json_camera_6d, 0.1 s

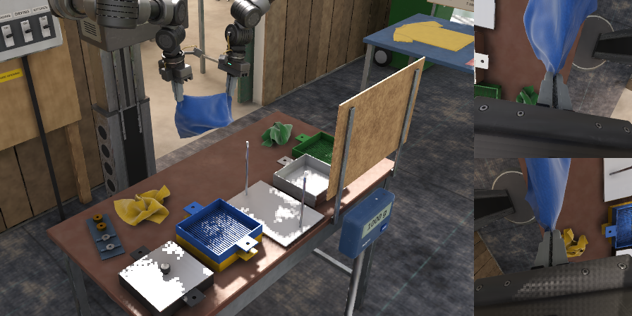R -188 -198 1613, 5 80 60, 71 39 -58, 2. L -25 -237 1787, -15 89 42, -71 -39 58, 4. Base. Camera 1049, 1 -83 -55
{"right": {"position": [-0.188, -0.198, 1.613], "rotation": [0.697, -0.458, 0.552, 0.715, 0.391, -0.579], "gripper": 0.002}, "left": {"position": [-0.025, -0.237, 1.787], "rotation": [-0.683, 0.216, -0.698, -0.715, -0.394, 0.577], "gripper": 0.004}, "base": [0.000, 0.000, 0.000]}

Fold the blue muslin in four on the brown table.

{"right": {"position": [-0.181, -0.204, 1.606], "rotation": [0.695, -0.491, 0.525, 0.715, 0.388, -0.582], "gripper": 0.000}, "left": {"position": [-0.024, -0.216, 1.790], "rotation": [-0.664, 0.113, -0.739, -0.715, -0.386, 0.583], "gripper": 0.003}, "base": [0.000, 0.000, 0.000]}
